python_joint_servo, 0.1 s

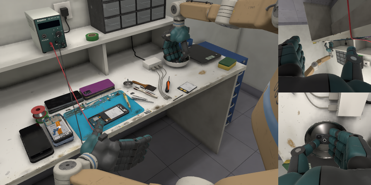R joints 19 70 33 65 -87 -2, 328 -814 803, -4 4 -100, 71 -70 -6, 30, tips 0 -30 180, 43 26 183, 14 26 183, -14 26 183, -43 26 183. L joints 42 -8 41 69 -87 160, 507 -170 792, -27 -90 -33, 93 -34 17, 156, tips 0 96 181, 43 -93 183, 14 -93 183, -14 -93 183, -43 -93 183. Torso joints 482. Camera 331 393 1398, 15 -80 -58, -99 -17 -2
right.servo_j([0.336, 1.214, 0.584, 1.131, -1.512, -0.037])
right.gripper.move(0.030)
right.move_thumb(0.000, -0.030, 0.180)
right.move_index(0.043, 0.026, 0.183)
right.move_middle(0.014, 0.026, 0.183)
right.move_ring(-0.014, 0.026, 0.183)
right.move_little(-0.043, 0.026, 0.183)
left.servo_j([0.734, -0.131, 0.723, 1.203, -1.512, 2.791])
left.gripper.move(0.156)
left.move_thumb(0.000, 0.096, 0.181)
left.move_index(0.043, -0.093, 0.183)
left.move_middle(0.014, -0.093, 0.183)
left.move_ring(-0.014, -0.093, 0.183)
left.move_little(-0.043, -0.093, 0.183)
torso.move(0.482)

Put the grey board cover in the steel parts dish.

right.servo_j([0.352, 1.205, 0.561, 1.115, -1.509, -0.045])
right.gripper.move(0.037)
right.move_thumb(0.000, -0.032, 0.180)
right.move_index(0.043, 0.029, 0.184)
right.move_middle(0.014, 0.037, 0.184)
right.move_ring(-0.014, 0.039, 0.185)
right.move_little(-0.043, 0.029, 0.184)
left.servo_j([0.735, -0.131, 0.723, 1.203, -1.512, 2.792])
